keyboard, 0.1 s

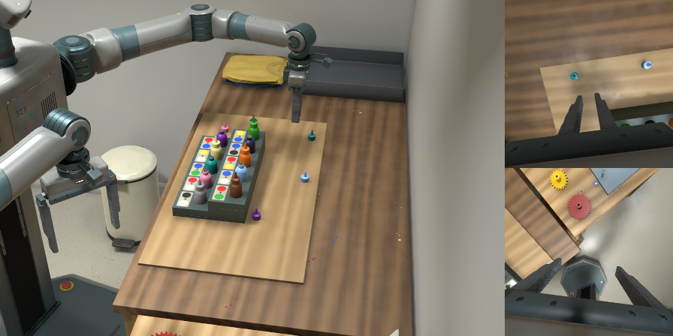R -351 962 1127, 0 100 0, -83 0 -56, 128. L 140 1097 1845, -1 100 -1, -16 -1 -99, 28. Base. Camera 1211, 0 57 82, 100 0 0

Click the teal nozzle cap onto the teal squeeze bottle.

L> d12 f9 w7
